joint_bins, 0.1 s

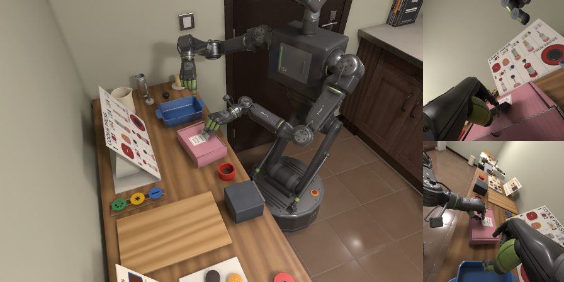R joints 35 60 -11 110 91 -84 -16, 440 -291 190, 1 11 -99, 66 74 9, 35, tips 15 12 125, 15 82 125, 6 43 74, -10 40 66, -21 39 60. L joints 39 -1 -74 93 -39 -76 78, 517 -130 78, 68 -12 -72, -72 3 -69, 0, tips 17 -35 123, 18 -50 125, 6 -45 63, -10 -43 56, -22 -42 51. Torso joints 442. Base. Camera 1098 662 942, -45 -58 -68, -76 65 -6

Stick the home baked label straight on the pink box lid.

128 128 128 128 128 128 128 93 128 128 128 128 128 128 128 128 128 128 128 128 128 128 128 143 126 131 124 167 119 118 52 127 130 128 127 127 128 128 128 129 128 129 130 128 128 129 129 128 128 128
